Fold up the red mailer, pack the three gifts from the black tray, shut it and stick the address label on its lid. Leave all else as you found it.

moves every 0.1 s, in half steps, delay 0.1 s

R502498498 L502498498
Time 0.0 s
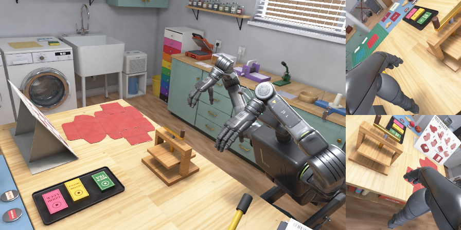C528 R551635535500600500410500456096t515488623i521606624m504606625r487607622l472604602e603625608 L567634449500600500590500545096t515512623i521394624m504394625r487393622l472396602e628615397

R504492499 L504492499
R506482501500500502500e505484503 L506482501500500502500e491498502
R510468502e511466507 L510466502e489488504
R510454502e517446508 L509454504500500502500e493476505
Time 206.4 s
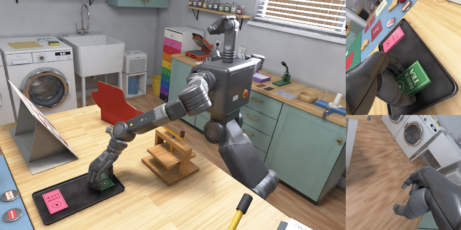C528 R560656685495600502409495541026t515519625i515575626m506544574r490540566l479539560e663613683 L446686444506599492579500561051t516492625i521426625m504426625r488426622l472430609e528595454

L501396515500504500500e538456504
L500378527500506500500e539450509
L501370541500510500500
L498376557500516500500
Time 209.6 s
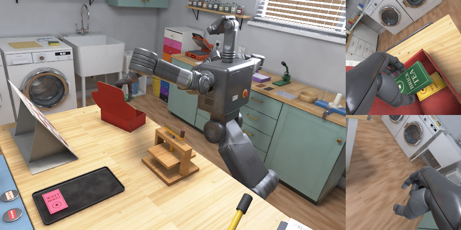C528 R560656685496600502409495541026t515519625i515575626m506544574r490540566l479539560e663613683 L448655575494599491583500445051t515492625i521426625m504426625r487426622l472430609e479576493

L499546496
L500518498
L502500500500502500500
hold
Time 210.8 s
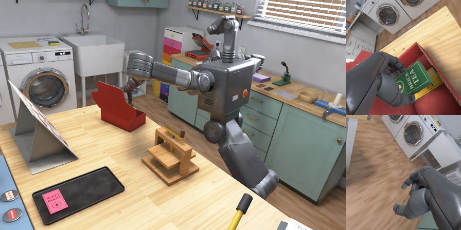C528 R560656685496600502409495541026t515519625i515575626m506544574r490540566l479539560e663613683 L448664575494599491583500444051t515492625i521426625m504426625r487426622l472430609e476581494

L500528500
L498556502
L496578501
L494576501
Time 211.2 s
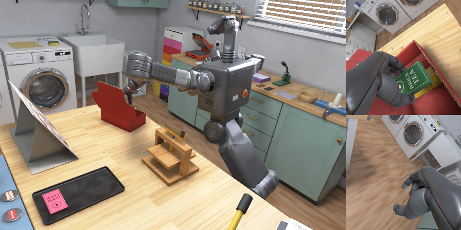C528 R560656685495600502409495541026t515519625i515575626m506544574r490540566l479539560e663613683 L448669575494599491583500444051t515492625i521426625m504426625r487426622l472430609e474583495

L496564501
L498544502
L500522502
hold
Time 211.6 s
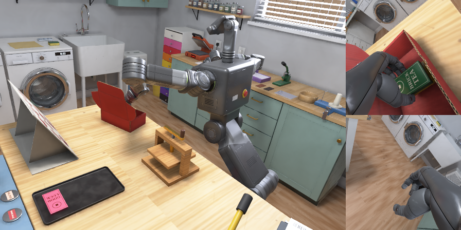C528 R560656685496600502409495541026t515519625i515575626m506544574r490540566l479539560e663613683 L447682575494599491583500444051t515492625i521426625m504426625r487426622l472430609e469588500

hold
L500502498t499486499i500507498m500506498
Lt500495500i500502500m500502500r500501500
Lt500501500i500499500m500499500r500499500l500499500
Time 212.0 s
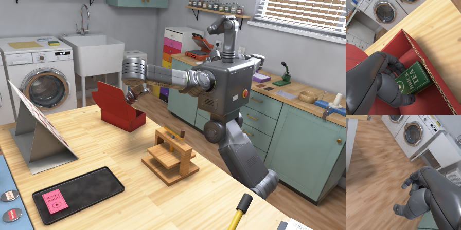C528 R560656685496600502409495541026t515519625i515575626m506544574r490540566l479539560e663613683 L447683575494599491583500444051t515492624i521426625m504427625r487426622l472430609e469589501

Lt500501500i500498500m500498500r500498500l500498500
Lt500501500i500498500m500498500r500497500l500497500
Lt500502500i500498500m500498500r500497500l500497500
Lt500505500i500493500m500493500r500493500l500493500
Lt500508500i500486500m500485500r500485500l500483500
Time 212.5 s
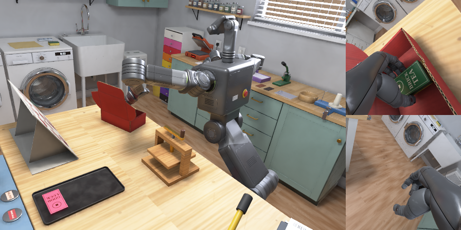C528 R560656685496600502409495541026t515519625i515575626m506544574r490540566l479539560e663613683 L447683575494599491583500444057t515495624i521423625m504423625r487423622l472427609e469589501

Lt500507500i500485500m500485500r501485500l501483499
Lt500503500
Lt500498500l500494498
Lt500497500
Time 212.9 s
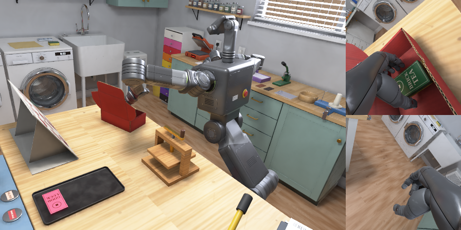C528 R560656685496600502409495541026t515519625i515575626m506544574r490540566l479539560e663613683 L447683575494599491583500444080t515503624i521407625m504408625r488407622l473408608e469589501

Lt500497500
L500494500
L500488500
L502476500
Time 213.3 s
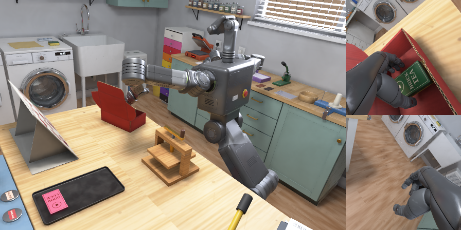C528 R560656685496600502409495541026t515519625i515575626m506544574r490540566l479539560e663613683 L447683575494599491583500444077t515499624i521407625m504407625r488407622l472405607e469589501

L502462500
L500442500
L500422500
L502398500
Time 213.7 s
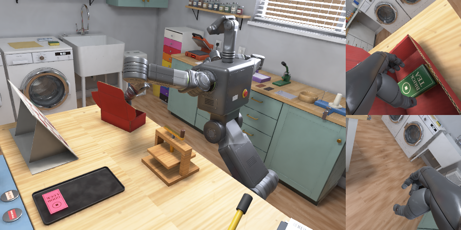C528 R560656685496600502409495541026t515519625i515575626m506544574r490540566l479539560e663613683 L447674575494599491583500444077t515499624i521407625m504407625r488407622l472405607e471586498

L503376503
L507364504e544436475
L509362504
L508362502
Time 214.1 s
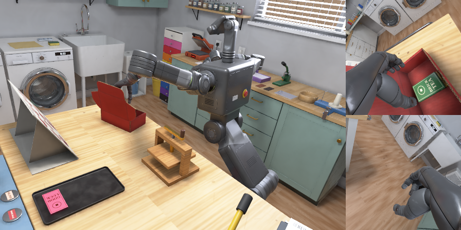C528 R560656685496600502409495541026t515519625i515575626m506544574r490540566l479539560e663613683 L448651576494599491583500444077t515499624i521407625m504407625r488407622l472405607e478578492

L506364493
L502370472
L495380448500498500500
L488402417500492498500
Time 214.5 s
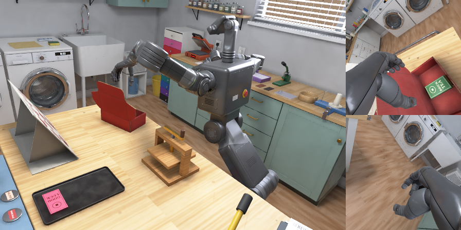C528 R560657685495600502409495541026t515519625i515575626m506544574r490540566l479539560e663613683 L449625573494599491583501444077t515499624i521407625m504407625r488407622l472405607e488569487

L483428394500484498500
L478460376498474500500
L476484370498466500500e557540437
L474500367498460500500e576512445
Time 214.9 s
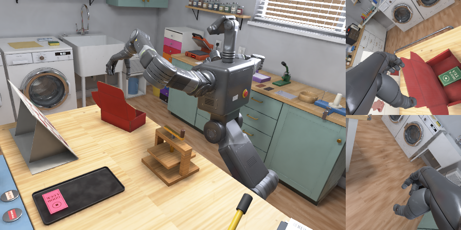C528 R560656685495600502409495541026t515519625i515575626m506544574r490540566l479539560e663613683 L446612552495600492589501455077t515499624i521407625m504407625r488407622l472405607e496578473

L475506365498456500500
L475512365498458500500
L472516367496460499500
L467526370496462501500
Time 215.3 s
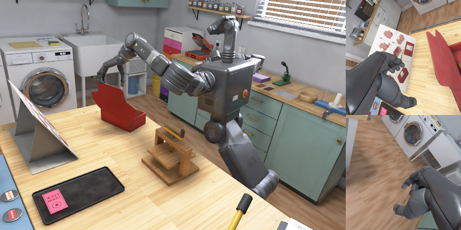C528 R560656685495600502409495541026t515519625i515575626m506544574r490540566l479539560e663613683 L442614526498600491598500480077t515499624i521407625m504407625r488407622l472405607e511580464

L464534375498466502500
L461542379498470502500
L461548379498472500500
L461550381498474500500
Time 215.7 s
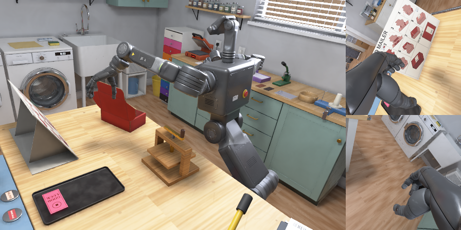C528 R560656685495600502409495541026t515519625i515575626m506544574r490540566l479539560e663613683 L436621501500600490600500502077t515499624i521407625m504407625r488407622l472405607e523580460

L459550380498474500500
L461550381498474502500
L461550381498474502500
L460548383500474502500
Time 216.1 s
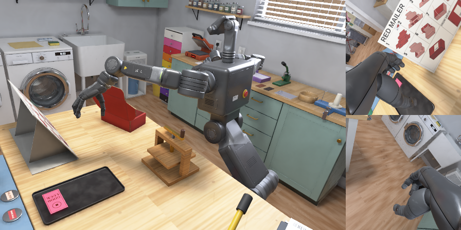C528 R560656685495600502409495541026t515519625i515575626m506544574r490540566l479539560e663613683 L429631477502599490598500520077t515499624i521407625m504407625r488407622l472405607e525582459

L459548382498474500500
L460550383498474500500
L460550385498476502500
L460548383498474502500
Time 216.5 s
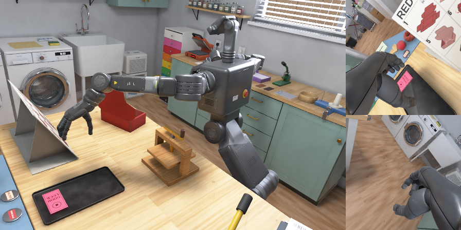C528 R560656685495600502409495541026t515519625i515575626m506544574r490540566l479539560e663613683 L422641453505599491593499536077t515499624i521407625m504407625r488407622l472405607e521585458

L460550383498474502500
L462558387498476502500
L463570398498478502500
L472582416498480502500
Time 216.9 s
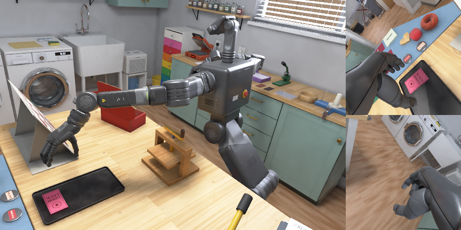C528 R560656685495600502409495541026t515519625i515575626m506544574r490540566l479539560e663613683 L415652430506599492586499551077t515499624i521407625m504407625r488407622l472405607e512592460

L479588438498484502500
L486578460498490502500
L489562475498494502500
L494534489
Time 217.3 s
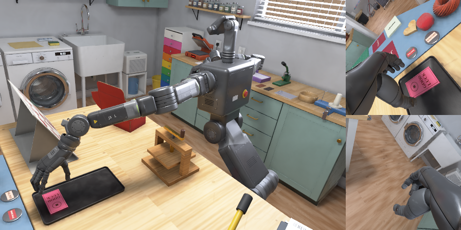C528 R560656685496600502409495541026t515519625i515575626m506544574r490540566l479539560e663613683 L412668418506599492581500559077t515499624i521407625m504407625r488407622l472405607e501601463

L497512497500498500500
hold
hold
hold
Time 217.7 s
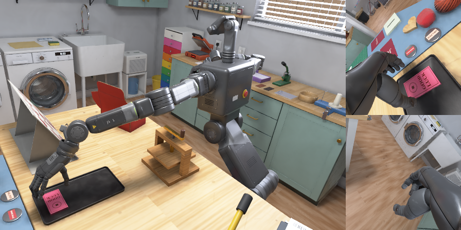C528 R560656685496600502409495541026t515519625i515575626m506544574r490540566l479539560e663613683 L411671417506599492580500560077t515499624i521407625m504407625r488407622l472405607e498604465

hold
hold
L499496506
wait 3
L502524502
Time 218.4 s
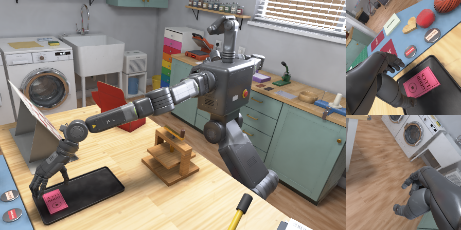C528 R560656685496600502409495541026t515519625i515575626m506544574r490540566l479539560e663613683 L411671417506599492580500560077t515499624i521407625m504407625r488407622l472405607e498604465

L502550502498502500500
L501562504
L499552504
L499534504
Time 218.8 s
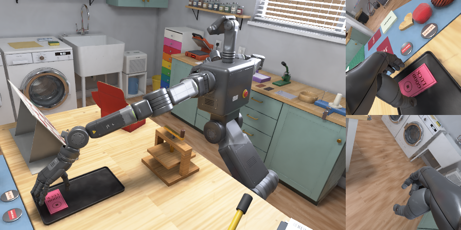C528 R560656685496600502409495541026t515519625i515575626m506544574r490540566l479539560e663613683 L411679417507599491580500559077t515499624i521407625m504407625r488407622l472405607e495606466

L502518502
L505512505
L507512508
L507508506
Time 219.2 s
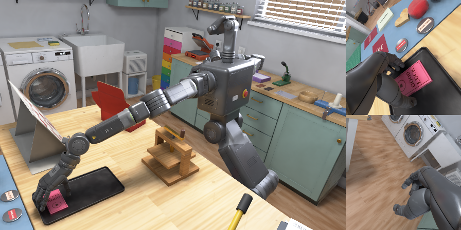C528 R560656685496600502409495541026t515519625i515575626m506544574r490540566l479539560e663613683 L411685417506599491580500559077t515499624i521407625m504407625r488407622l472405607e494608467

hold
hold
hold
Lt500498500i500503500m500503500r500502500l500502501
Lt500492500i500508500m500508500r500507500l500508502
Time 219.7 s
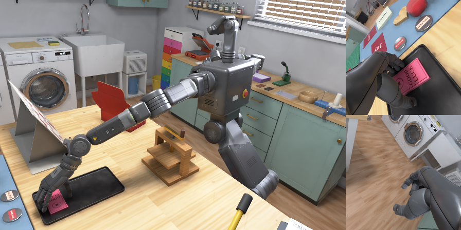C528 R560656685496600502409495541026t515519625i515575626m506544574r490540566l479539560e663613683 L412686418506599491580500559077t515499624i521407625m504407625r488407622l472405607e494608467

Lt500488500i500512500m500512500r500511500l500511502
Lt500489500i500512500m500512500r500511500l500511501
Lt500490500i500510500m500507500r500511500l500504500
Lt500501500i501500500m500500499r500505500l500504500
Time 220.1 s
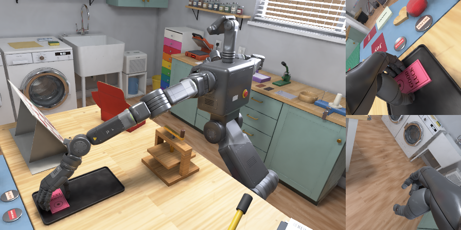C528 R560656685496600502409495541026t515519625i515575626m506544574r490540566l479539560e663613683 L412686418506599491580500559055t515489625i521419625m504419626r488419622l472418609e494608467

Lt500493500i500501500m500501500r500503500l500503500
Lt501486498i500505499m500502499r500502499
Lt501482498i499508499m500504499
Lm500505499
L500498502t500483498i500512499m500508499l500503500
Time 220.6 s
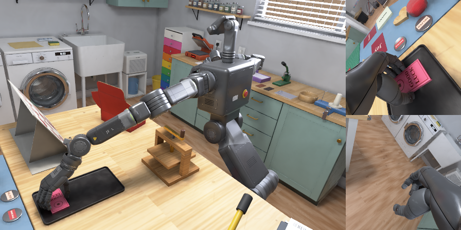C528 R560656685496600502409495541026t515519625i515575626m506544574r490540566l479539560e663613683 L412686418506599491580500559054t516487624i521419625m504419625r488423621l472421609e494608467

hold
L499500504
Lt500482498i500511499
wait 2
L501470504
L502434509500502500500
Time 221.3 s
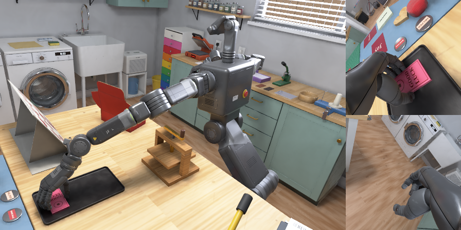C528 R560656685496600502409495541026t515519625i515575626m506544574r490540566l479539560e663613683 L412686418506599491580500560053t516488625i521420625m504420625r488423621l472424609e494608467

L507396516500504500500
L510378531500506500500
L512372546500510500500
L515378561500514500500
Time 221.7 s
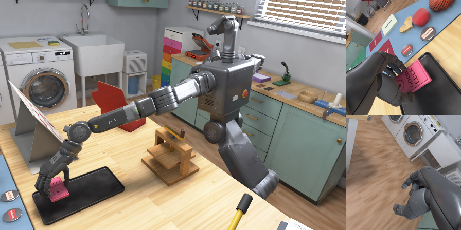C528 R560656685496600503409495541026t515519625i515575626m506544574r490540566l479539560e663613683 L413670420506599491582500558053t515488625i521420625m504420625r488424621l472424609e502600463

L521398580502518500500
L529416601502520500500
L534432614502524498500e558464486
L537442621500524498500e551472491
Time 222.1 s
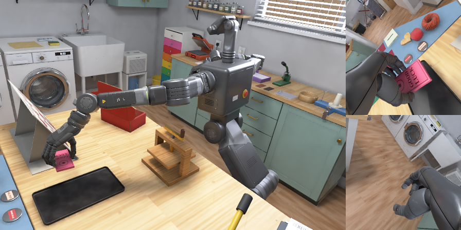C528 R560656685496600502409495541026t515519625i515575626m506544574r490540566l479539560e663613683 L416649435504599490587501549053t515488625i521420625m504420625r488424621l472424609e513590459

L536448623500526498500
L538452625502526498500
L538450625502526498500
L538450623502526498500
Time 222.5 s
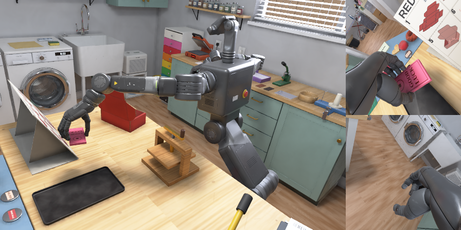C528 R560656685496600502409495541026t515519625i515575626m506544574r490540566l479539560e663613683 L423639458503599489594501533053t515488625i521420625m504420625r488424621l472424609e522584458

L538450625502526498500
L538450625502526498500
L536452625502524498500
L536450625502526498500
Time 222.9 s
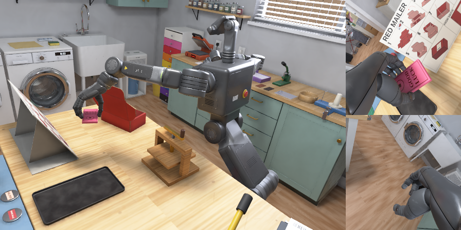C528 R560656685496600502409495541026t515519625i515575626m506544574r490540566l479539560e663613683 L430629481501599489599501517053t515488625i521420625m504420625r488424621l472424609e526580459

L536452625502526498500
L538452625500526498500
L535456627500528498500
L533462628500532498500
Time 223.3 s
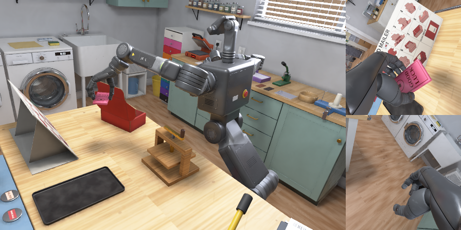C528 R560656685496600502409495541026t515519625i515575626m506544574r490540566l479539560e663613683 L437619505499599489600501500053t515488625i521420625m504420625r488424621l472424609e523578461

L528474631502536498500
L528484633502538498500
L523488634502540498500
L523492634500540498500
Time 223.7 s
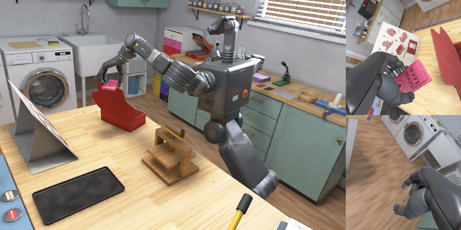C528 R560656685496600502409495541026t515519625i515575626m506544574r490540566l479539560e663613683 L442613530496599489597501477053t515488625i521420625m504420625r488424621l472424609e511578465

L522498634500540498500
L521508628502536498500
L518528621502528498500
L518554615502518500500
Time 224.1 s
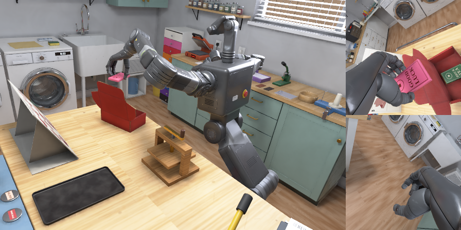C528 R560656685496600502409495541026t515519625i515575626m506544574r490540566l479539560e663613683 L446613555495599490588500453053t515488625i521420625m504420625r488424621l472424609e495578474

L514584593502510500500
L511608570
L504624538
L497630514
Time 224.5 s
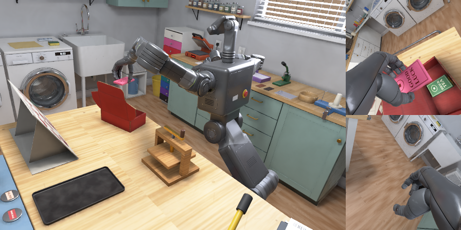C528 R560656685496600502409495541026t515519625i515575626m506544574r490540566l479539560e663613683 L449627574494599490584500445053t515488625i521420625m504420625r488424621l472424609e487570488

L496630499
L495624493
L495604493
L497580493
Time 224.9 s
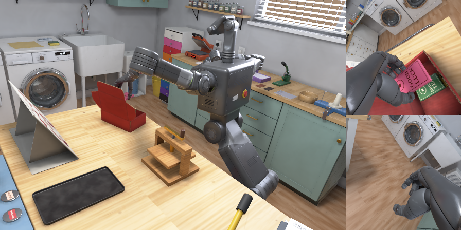C528 R560656685496600502409495541026t515519625i515575626m506544574r490540566l479539560e663613683 L449652576494599491583500445053t515488625i521420625m504420625r488424621l472424609e479576492

L499546496
L500518498
hold
hold
